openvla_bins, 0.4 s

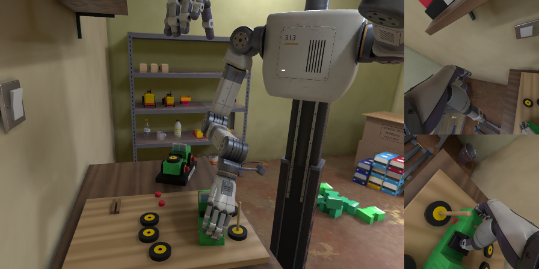R 39 261 785, -36 83 42, 3 46 -89, 72, tips 16 6 125, 21 94 127, 4 92 125, -12 91 121, -28 91 109. L -17 -183 472, -3 95 30, 55 -23 80, 96, tips 15 12 123, 21 -106 124, 4 -106 125, -13 -107 122, -28 -104 102. Base. Camera 1351, 3 -95 -30

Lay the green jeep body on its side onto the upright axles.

128 110 122 131 141 88 149 127 128 128 128 127 127 128 128 128 128 127 128 128 128 128 128 128 128 128 128 128 255 128 128 128 128 128 128 128 128 128 128 128 128 128 128 128 128 128 128
